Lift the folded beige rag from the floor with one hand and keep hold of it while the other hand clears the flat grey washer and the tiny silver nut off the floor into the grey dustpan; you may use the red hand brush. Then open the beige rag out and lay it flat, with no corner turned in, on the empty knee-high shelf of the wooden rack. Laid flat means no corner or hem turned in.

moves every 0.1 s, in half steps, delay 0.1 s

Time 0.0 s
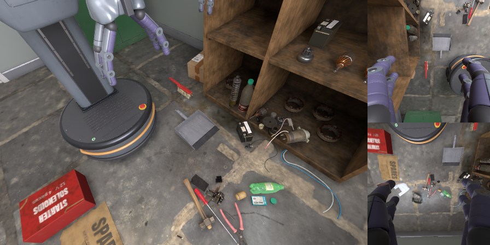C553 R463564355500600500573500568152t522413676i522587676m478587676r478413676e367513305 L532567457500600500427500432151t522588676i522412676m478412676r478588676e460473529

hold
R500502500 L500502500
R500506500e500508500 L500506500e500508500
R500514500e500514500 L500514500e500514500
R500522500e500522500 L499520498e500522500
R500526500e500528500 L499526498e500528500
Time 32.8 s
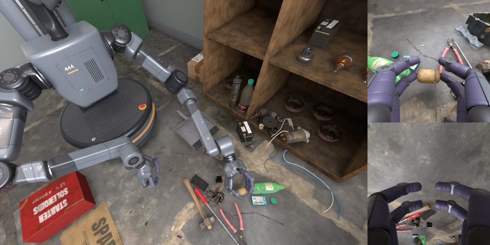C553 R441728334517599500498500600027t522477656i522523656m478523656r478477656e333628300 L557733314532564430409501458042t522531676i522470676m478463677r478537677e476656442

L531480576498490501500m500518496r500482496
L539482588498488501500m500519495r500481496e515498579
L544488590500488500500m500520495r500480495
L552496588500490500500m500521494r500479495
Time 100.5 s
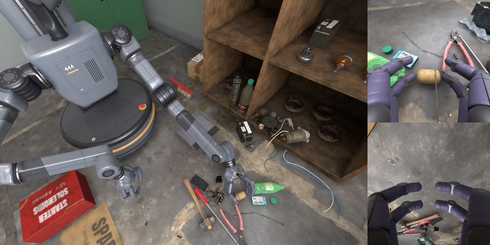C553 R419726321517599500498500600027t522477656i522523656m478523656r478477656e309621300 L558745310531564430409500460072t522546676i522454676m478458676r478542676e461657418

Lr500503500
hold
hold
hold
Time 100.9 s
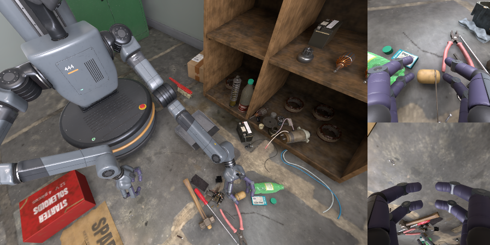C553 R419726321517599500498500600027t522477656i522523656m478523656r478477656e309621300 L558745310531564430409500460073t522546676i522454676m478455676r478546676e461657418

hold
hold
hold
hold
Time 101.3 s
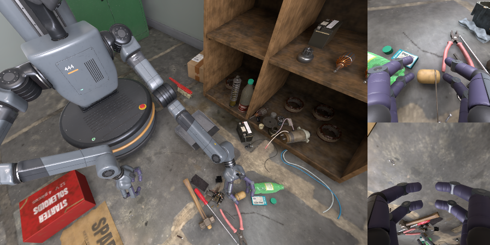C553 R419726321517599500498500600027t522477656i522523656m478523656r478477656e309621300 L558745310531564430409500460073t522546676i522454676m478455676r478546676e461657418

R510502507 L500478500t500495500i500505500m500505500r500495500
R522504514 L498454501
R534504522 L494438511504498503500t500499500i500502500m500502500r500498500
R542506524e547510496 L489432525507496506500t500492498i500512498m500512498r500488498
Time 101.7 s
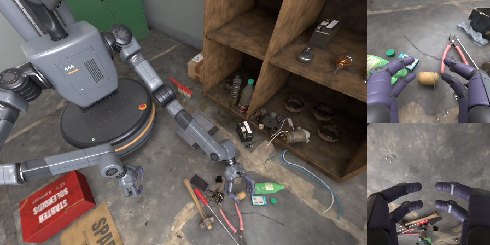C553 R422726323517599500498500600027t522477656i522523656m478523656r478477656e311622299 L558738311531564430409500459065t522542676i522458676m478458676r478542676e459661422

R549506530e554512497 L480452551513492509500t500497500i500504500m500504500r500496500
R556506536e562516500 L467480577520488515500t500491499i500512498m500512498r500488498
R557510537 L462498588522484519500t500503501i500496501m500495501r500505501
R559508537 L462500588524484518500i500495501r500505501
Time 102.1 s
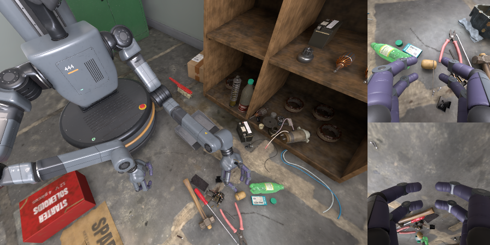C553 R434728330517599500498500600027t522477656i522523656m478523656r478477656e324625299 L552730324530575441412497452050t522536675i522466675m478467675r478534675e452672432

R559508537499498498500 L462502588525486519500
R559508537 L462502588525486519500e495518551
R559508537 L462502588525486519500e508514560
R560508538 L460504589525486519500e503510549
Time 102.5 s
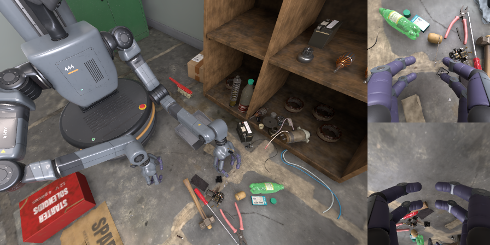C553 R447730338517598500497500600027t522477656i522523656m478523656r478477656e338630301 L543730345525587458419495442061t522540676i522460676m478460676r478540676e446678442

R560508538 L460504589525486519500e502506543
R559508537502498499500 L463504590525486521500e502504537
R557510537 L462504588525486521500e504502533
R557508537 L462504588525486519500e504502533
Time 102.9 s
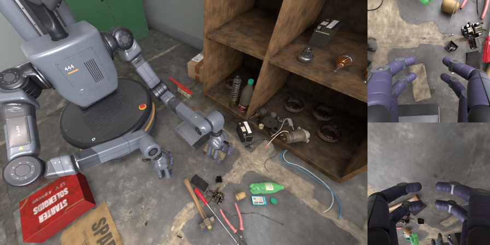C553 R460732347517599501496499600027t522477656i522523656m478523656r478477656e352634306 L534731366516596477427496432062t522540676i522460676m478460676r478540676e446680453

R553506533 L464504588525486519500e499502527
R546506527 L465504582525486519500e497502517
R534504522 L471504566521490517500e497502512
R525502515 L480504547515492513500
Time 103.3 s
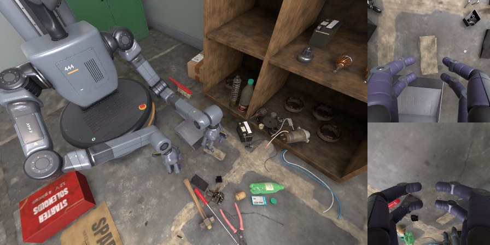C553 R471734354517599501496499600027t522477656i522523656m478523656r478477656e364636312 L526731385505600495435499424062t522540676i522460676m478460676r478540676e445681460

R514502507 L489502525
L495500509504500503500
L498500501
hold
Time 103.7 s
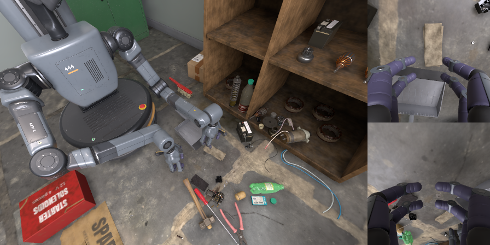C553 R474734355517598501496500600027t522477656i522523656m478523656r478477656e367637314 L523732390501600500437500422062t522540676i522460676m478460676r478540676e444681462

Lt500497500i500503500m500502500r500497500
L508512494t500489500i500511500m500511500r500489500
L518528487500498500500t500488500i500512500m500512500r500488500
R501500502 L528546480t500498499i500504499m500503499r500496499
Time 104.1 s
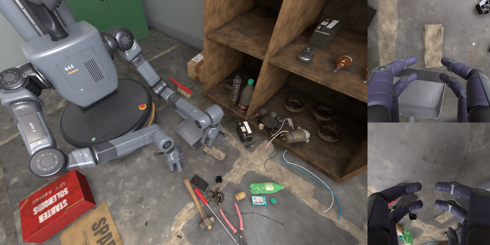C553 R474734355518598501496500600027t522477656i522523656m478523656r478477656e367637314 L525734389500600500437500422050t522534676i522465676m478465676r478535676e445681461

L534556478t500488497i500518495m500518496r500482495
L526554481500500500500t500499500i500502500m500501500r500498500
L515548489t500487497i500517495m500517495r500483495
L505538496t500502502i500495502m500496502r500505502
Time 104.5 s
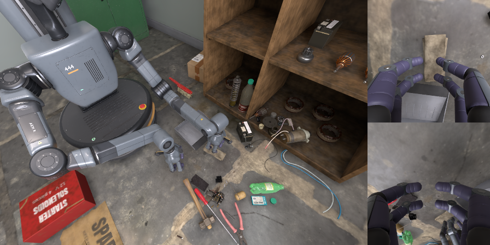C553 R474734356518598501496500600027t522477656i522523656m478523656r478477656e367637314 L531745385499600501438500422030t522526675i522477674m478476674r478523674e449679455

L500530500
L500518500
hold
Lt500502500
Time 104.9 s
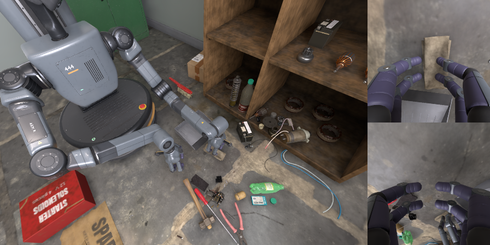C553 R474734356518598501496500600027t522477656i522523656m478523656r478477656e367637314 L532751385500600500438500422033t522526676i522473675m478473676r478526675e449679454

hold
Lt500502500
Lt500502500r500502501
L498502501
hold
hold
Lr500503501
L500504500
hold
Lt501501501
hold
Lt500500501r500504501
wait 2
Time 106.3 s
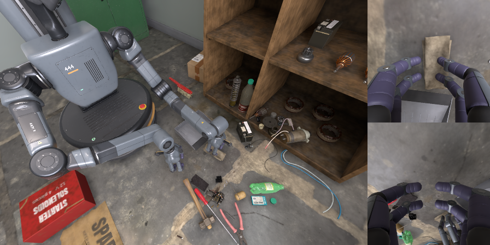C553 R474734356518598501496500600027t522477656i522523656m478523656r478477656e367637314 L531751385500600500438500422036t522528676i522473676m478473676r478527676e449679454

L498502501
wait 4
Lt500501500
hold
hold
Lt500491500i500508500m500508500r500492500
Lt500493498i500508498m500508498r500492498
L500504500t500480493i500526490m500527490r500473490
Lt500470486i500541479m500542478r500457478
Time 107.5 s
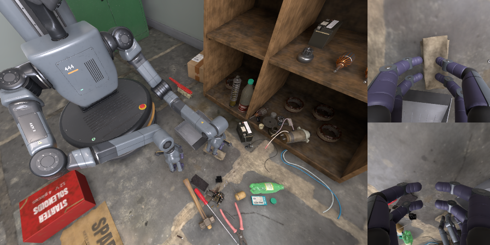C553 R474734356518598501496500600027t522477656i522523656m478523656r478477656e367637314 L531751384500600500438500422025t522522676i522478675m478478676r478524676e449679454

L500500500t500470485i500540477m500540476r500459476
Lt500477488i500530483m500533481r500467481
Lt500479490i500528485m500531483r500469484
Lt500481490i500526486m500529485r500471485
Lt500482492i500524488m500527486r500473487
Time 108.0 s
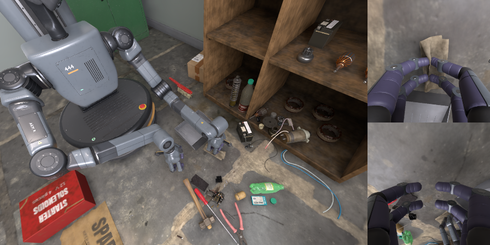C553 R474734356518598501496500600027t522477656i522523656m478523656r478477656e367637314 L531751385500600500438500422000t522510672i522493670m478491672r478509671e449679454

Lt500484493i500521490m500524488r500476488
L500486500t500477488i500529483m500532481r500468481
L497464504t500475486i500533480m500536478r500465478
L495442504t500474485i500534479m500537477r500464477
L496428506
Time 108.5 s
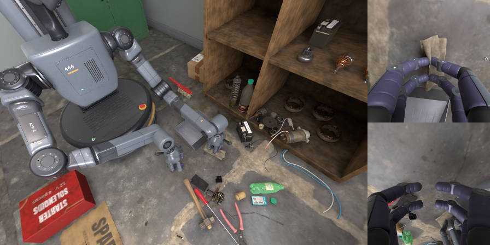C553 R474734356518598501496499600027t522477656i522523656m478523656r478477656e367637314 L531746385500600500438500422000t522510673i522493671m478491672r478509672e449679454

L498422505
L496422506
L496420506501502502500
L500416509501506502500e517492503
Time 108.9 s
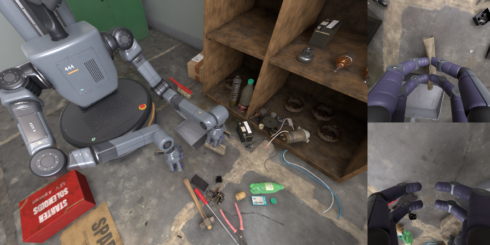C553 R474734356518598501496499600027t522477656i522523656m478523656r478477656e367637314 L530728386500600500438500422000t522510673i522493671m478491672r478509672e449679456

L507420515501514502500e525488511
L515430522501524502500
L521448526501532502500
L526466528500536500500
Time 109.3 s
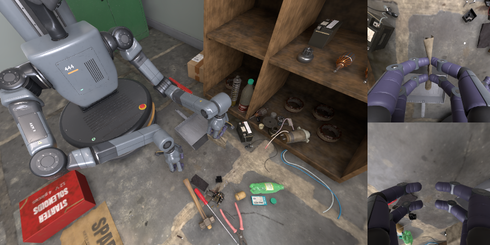C553 R474734356518598501496499600027t522477656i522523656m478523656r478477656e367637314 L532712390500600500427500431000t522510673i522493671m478491672r478509672e453677458

L526476528500538500500
L525478526501538502500
L527478525501536502500
L528478527498536501500
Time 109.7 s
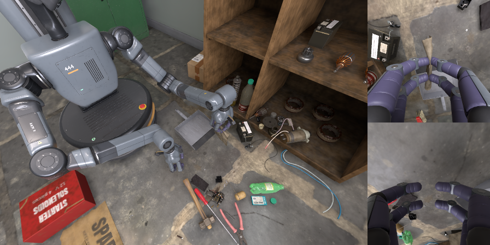C553 R474734356518598501496499600027t522477656i522523656m478523656r478477656e367637314 L537706396500600501411500455000t522510673i522493671m478492672r478509672e459674463

L526478528498536501500
L526480528500536500500
L526480528500538500500
L525478526500538500500e529474535
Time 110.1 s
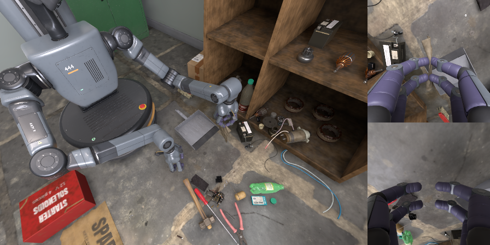C553 R474734356518598501496499600027t522477656i522523656m478523656r478477656e367637314 L543702402499600500402500482000t522510673i522493671m478492672r478509672e465669468

L527476525500536500500e539460550
L528478527500536500500e543448559
L526478528500536500500e539442561
L523478527498538501500e539438559
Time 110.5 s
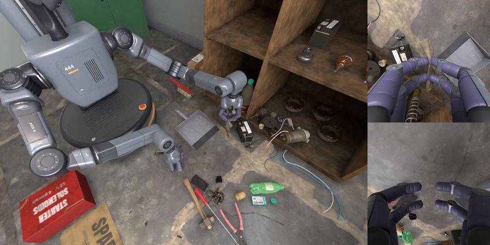C553 R474734356518598501496500600027t522477656i522523656m478523656r478477656e367637314 L549697408500600501401500511000t522510673i522493671m478492672r478509672e473661479

L521476526498538501500e534438555
L518478525498536501500e522450543
L511478524498536501500
L506476523500536500500
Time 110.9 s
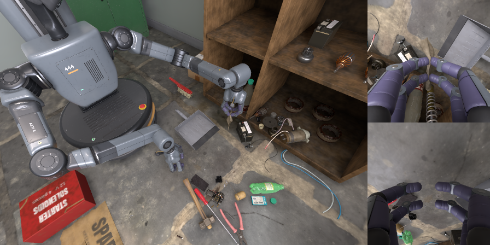C553 R474734356518598501496500600027t522477656i522523656m478523656r478477656e367637314 L554692414500600500408500539000t522510673i522493671m478492672r478509672e480648490

L504476522500538500500e507470530
L499478521500538500500e511454539
L497476521500536500500e508458536
L497476521500536500500
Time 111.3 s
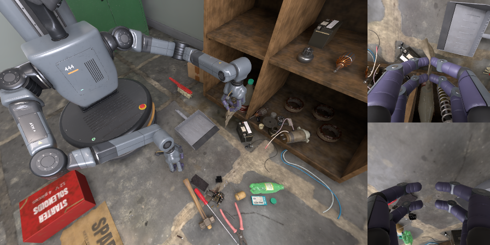C553 R474734356518598501496499600027t522477656i522523656m478523656r478477656e367637314 L554687419500600501423500564000t522510673i522493671m478492672r478509672e482640497

L497478521498536501500
L497478521499536503500
L499476521501538502500
L499476521500538500500
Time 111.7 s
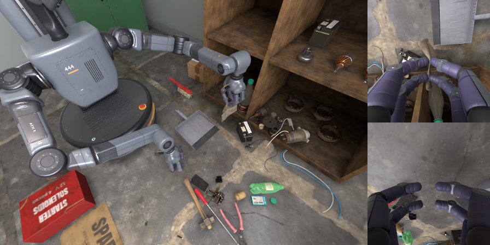C553 R474734356518598501496499600027t522477656i522523656m478523656r478477656e367637314 L553682424500600500444500583000t522510673i522493671m478492672r478509672e482634503

L497476521500536500500
L497476521500536500500
L499476521500536500500
L499476521501536502500
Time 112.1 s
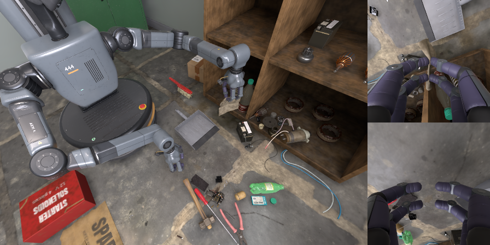C553 R474734356518598501496499600027t522477656i522523656m478523656r478477656e367637314 L553677428500600500470500596000t522510673i522493671m478492672r478509672e482629508

L497478521501538502500
L497478521500538500500
R509504505 L497476521500536500500
R527512512 L497476521500536500500
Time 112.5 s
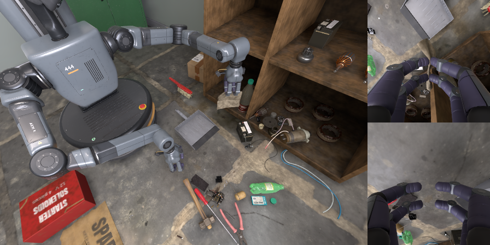C553 R474734356518598501496500600027t522477656i522523656m478523656r478477656e367637314 L552672433500600500499500600000t522510673i522493671m478492672r478509672e481623513

R550522521 L497478521502536499500
R568530528498500501500 L497478521503536501500
R578536534e570512571 L498478519501536502500
R578536534e572510579 L498478519500536500500
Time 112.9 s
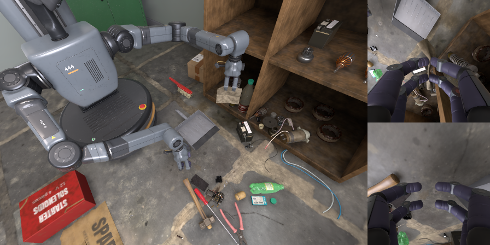C553 R486740361517599501496500600027t522477656i522523656m478523656r478477656e377640323 L551666438500600501527499596000t522510673i522493671m478492672r478509672e479620516

R569530530 L498480519500532500500
R550522523 L498486514500522500500
R530512512 L499492507500514500500
R513506505 L499496503
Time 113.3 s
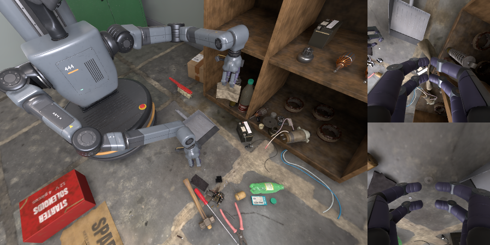C553 R500746367516599501496500600027t522477656i522523656m478523656r478477656e390642340 L551663441500600500547500588000t522510673i522493671m478492672r478509672e478622517

Lr500463477
R500500500499498498500
hold
hold
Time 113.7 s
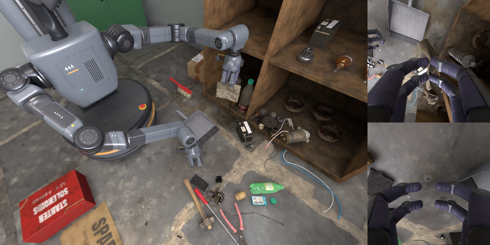C553 R501747367517598501495500600027t522477656i522523656m478523656r478477656e391642342 L551663441500600500548500588000t522510673i522493671m478492672r478509672e477622517

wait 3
R502514499
R502530499
R500532500
R501526497500502500500
